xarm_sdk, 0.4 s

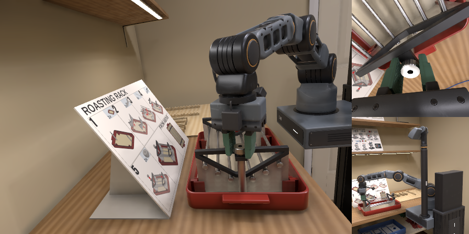R 434 498 130, 0 0 -100, -90 43 0, 29. Base. Camera 486 909 332, 17 -95 -28, -98 -13 -14
arm.set_servo_cartesian([433.9, 498.0, 130.0, 180.0, 0.2, -115.6])
arm.set_gripper_position(263)
base.move(0.0, 0.0, 0.0)

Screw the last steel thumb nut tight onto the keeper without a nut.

arm.set_servo_cartesian([433.7, 497.2, 129.8, 179.9, 0.1, -115.4])
arm.set_gripper_position(399)
